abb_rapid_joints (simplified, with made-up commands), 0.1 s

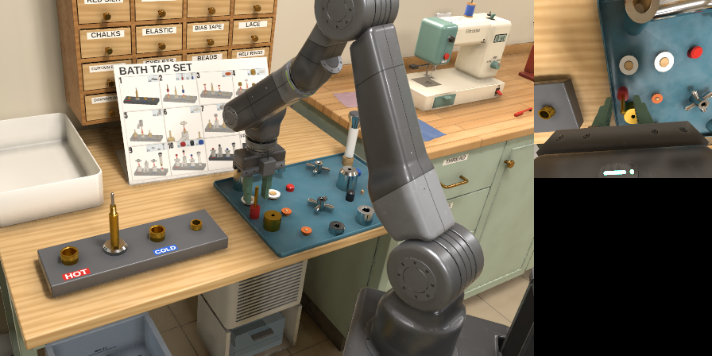R joints 28 41 91 0 49 14, 453 -282 67, 0 0 -100, -66 -75 0, 37. Torso joints 426. Camera 158 769 760, 22 -83 -51, -95 -30 9
MoveAbsJ [27.9,40.5,90.8,-0.2,48.8,13.6], v10, fine, tool0;
g_MoveTo 36.7;
Set_torso [426.1];

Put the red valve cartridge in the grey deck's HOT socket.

MoveAbsJ [27.9,43.1,91.6,-0.2,45.3,13.6], v200, fine, tool0;
